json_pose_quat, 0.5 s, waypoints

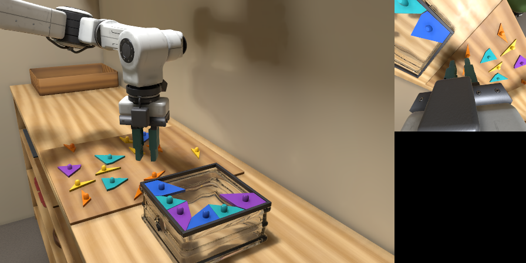R 688 -127 120, 1 0 -100, -79 61 -1, 22. Base. Camera 422 -757 440, 49 79 -37, 85 -52 2
{"arm": {"position": [0.688, -0.127, 0.120], "rotation": [0.002, -0.441, 0.897, -0.004], "gripper": 0.022}, "base": [0.000, 0.000, 0.000]}

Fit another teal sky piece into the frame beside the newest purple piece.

{"arm": {"position": [0.641, -0.032, 0.066], "rotation": [-0.002, -0.485, 0.874, 0.000]}}
